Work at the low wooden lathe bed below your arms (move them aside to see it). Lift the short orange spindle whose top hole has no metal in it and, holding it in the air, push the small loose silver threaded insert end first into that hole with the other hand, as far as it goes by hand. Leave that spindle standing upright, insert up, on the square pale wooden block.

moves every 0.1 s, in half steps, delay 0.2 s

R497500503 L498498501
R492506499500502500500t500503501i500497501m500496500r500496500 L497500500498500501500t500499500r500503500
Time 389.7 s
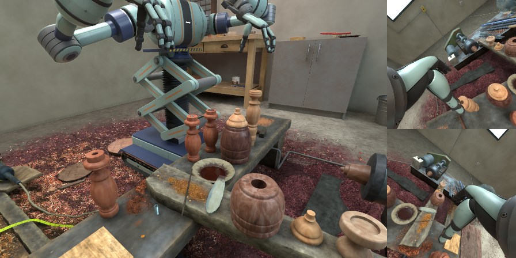C522 R477497377499600501578501437096t515488623i521606624m504606625r487607622e393492420 L562501452500600500423500563096t515512623i521394624m504394625r487393622e595459532

R482516495500506500500t500505502m500498500 L496500495494500505500t500492502i500504501m500503500
R465536488500514500500t500517504i500491503m500495501 L496502490487500509500t500499500i500502500m500502500r500501500
R449556478500520500500t500501500i500499500m500499500 L496504483481500514500t500500501i500501500m500502500r500501500
R437570473499526498500m500499500 L496506477476500518500m500501500
R430578471499528498500 L493508474475500520500
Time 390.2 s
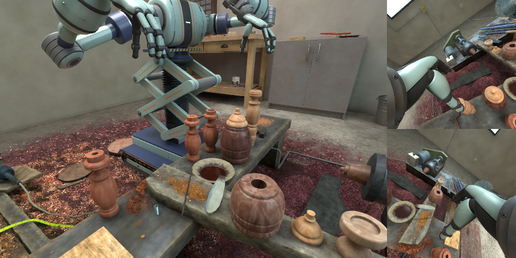C522 R472503375499600501573501431088t515498626i521600626m504602626r488603622e392497423 L561501450495600494423500563096t515508624i521397625m504396625r488396622e596461534

R428580470500528500500 L493510474473500521500
R428580470498530501500e487534546 L493510474472500522500
R428580470498530501500 L496510474472500522500
R430580471500530500500 L493510474472500522500
R431578470500528500500 L493510474473500521500e500550521
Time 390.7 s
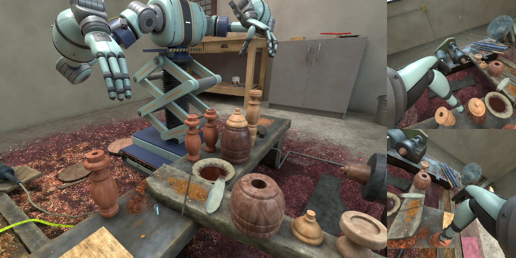C522 R454524367500600500552500415096t515492624i521602625m504602626r487603622e389513438 L559504442476592470423500563096t515509624i521396625m504396625r488397622e598472539

R435574471500526500500 L493512474473500521500e497548518
R446558478498522501500 L493510474472498522500
R461540486498516501500 L492512473472498522500
R481520493 L495512473473500521500
R493508498500502500500 L495512476475500520500
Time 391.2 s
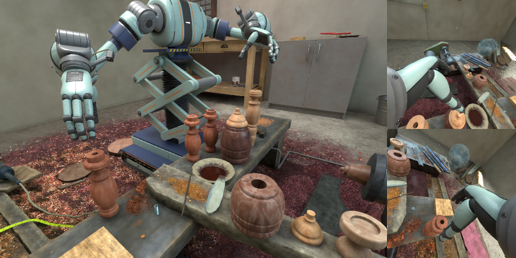C522 R437543360500600500531500405096t515492624i521602625m504602626r487603622e388520449 L557506433458575449422500563096t515509624i521396625m504396625r488397622e598485545

L494508481479500516500
R498498501 L492506488487500509500
L496502493492500507500
hold
hold
